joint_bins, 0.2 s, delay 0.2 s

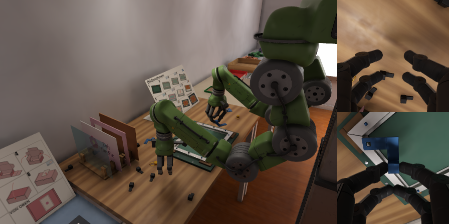R joints -2 -29 58 95 100 165 48, 408 -205 103, 9 -7 -99, 56 83 -1, 11, tips 19 -12 146, 18 15 146, -18 7 144, -18 -6 144. L joints 7 -24 54 88 108 163 41, 417 231 76, 2 -2 -100, -51 86 -3, 30, tips 19 23 147, 18 -23 147, -18 -23 146, -18 23 147. Torso joints 727. Base. Camera -10 782 668, 53 -72 -44, -82 -58 -3

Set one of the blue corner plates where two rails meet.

96 134 122 127 128 128 135 0 128 128 128 128 128 128 128 129 129 128 127 128 128 128 128 128 128 128 128 59 128 128 128 128 128 128 128 128 128 128 128 128 128 128 128 128
